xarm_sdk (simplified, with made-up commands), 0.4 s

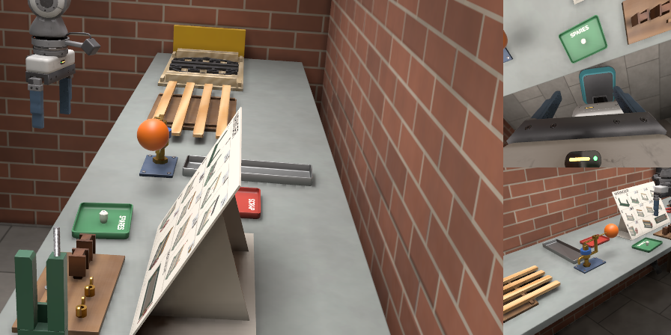R 387 98 217, 0 0 -100, -4 -100 0, 100. Camera 1023 -1226 636, -16 93 -33, 98 20 7
arm.set_servo_cartesian([386.9, 98.1, 216.8, 179.9, 0.0, -2.1])
arm.set_gripper_position(775)

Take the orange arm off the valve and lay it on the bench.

arm.set_servo_cartesian([411.9, 166.8, 221.5, 180.2, 0.2, -17.9])
arm.set_gripper_position(326)
